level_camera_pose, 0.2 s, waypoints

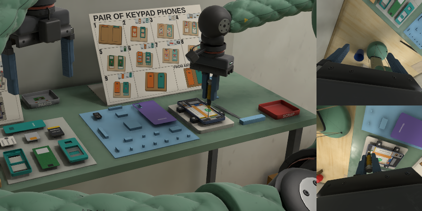R 158 500 1198, 1 100 1, -84 0 54, 15. L -204 302 784, 0 100 0, 64 0 77, 110. Camera 604, 1 41 91, 100 -3 0
R539625549501600501416500554015 L449576446500600500564500577110

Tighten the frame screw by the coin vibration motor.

R539626550500600501439499579000
